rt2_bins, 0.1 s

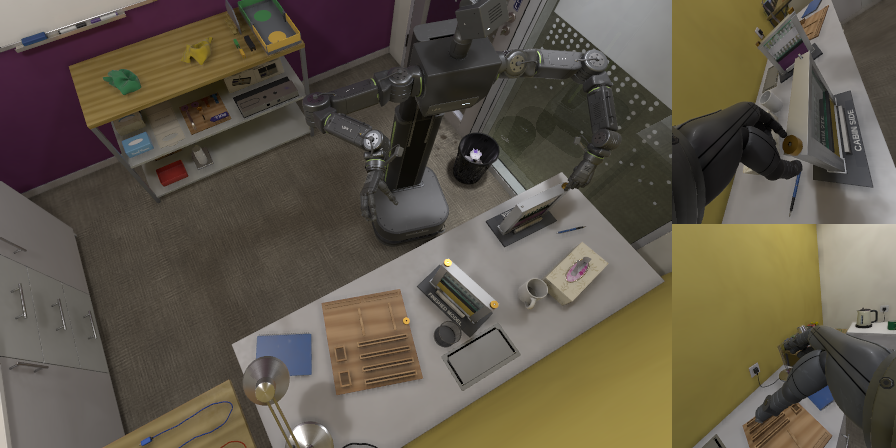R 562 -402 1296, 80 28 -53, 47 -84 27, 81, tips 13 -10 103, 18 89 104, 3 90 105, -11 90 102, -24 88 86. L 467 392 989, -1 0 -100, -72 69 0, 24, tips 13 -14 104, 13 -65 105, 5 -37 62, -9 -34 54, -18 -34 48. Base. Camera 1046 -633 2291, -43 8 -90, 22 98 -2

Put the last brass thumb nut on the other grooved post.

0 128 128 128 128 128 128 0 128 128 128 128 128 128 128 128 128 128 128 128 128 128 128 128 127 128 128 128 128 180 128 128 128 128 128 128 128 128 128 128 128 129 128 128 128 128 128 128
